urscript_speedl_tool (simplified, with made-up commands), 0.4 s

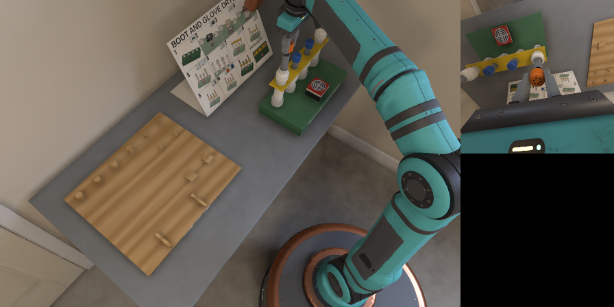R 174 677 756, 0 100 0, -61 0 -79, 28. Base. Camera 989, 0 87 50, 100 0 0

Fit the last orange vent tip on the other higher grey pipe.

speedl(in_tool([-0.001, 0.002, 0.054, 0.00, 0.00, 0.00]), a=5)
rq_move(214)
set_base([0.000, 0.000, 0.000])
